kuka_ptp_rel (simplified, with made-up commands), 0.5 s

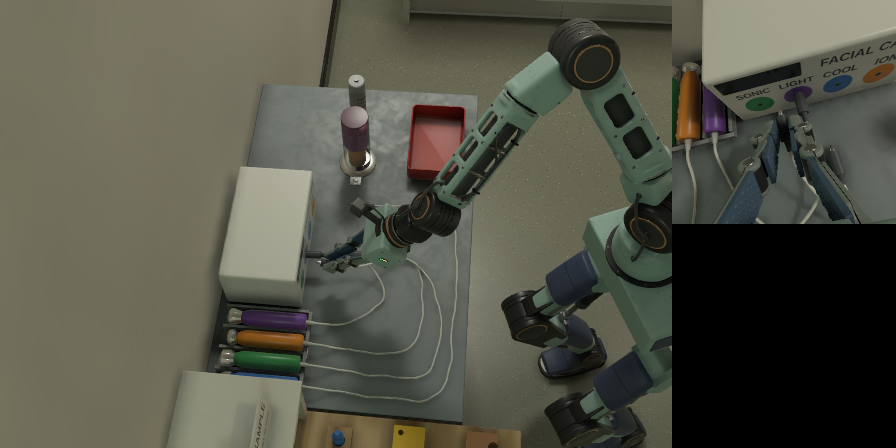R joints -120 -34 -121 119 -101 33 -86, 599 -167 79, 60 -28 -75, -40 -92 2, 13. Torso joints 284. Camera 736 630 1612, -9 -49 -87, -96 29 -6

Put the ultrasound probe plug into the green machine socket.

PTP_REL {A1 -5.36, A2 -5.02, A3 -1.71, A4 -3.67, A5 -3.13, A6 3.71, A7 2.37}
GRIP(0.5)
